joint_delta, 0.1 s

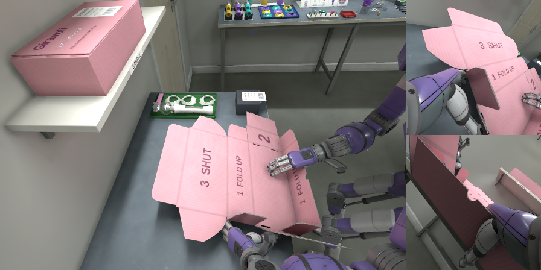R joints 26 8 -59 110 -30 -41 24, 374 157 805, 51 23 -83, 57 63 52, 89, tips 15 -4 125, 21 99 125, 3 100 125, -13 99 122. L joints 26 49 25 75 90 -89 2, 402 430 866, -18 -76 -62, -95 -3 32, 96, tips 15 32 110, 21 -125 111, 4 -120 116, -13 -122 112. Torso joints 427. Base. Camera 374 705 1552, 37 -58 -73, -88 -48 -6

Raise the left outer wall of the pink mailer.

R516496499487532469488499t499499500i500500500m501496501r500500500 L509499496487503499488488t501462515i499529512m500514504r500500500 B500500500
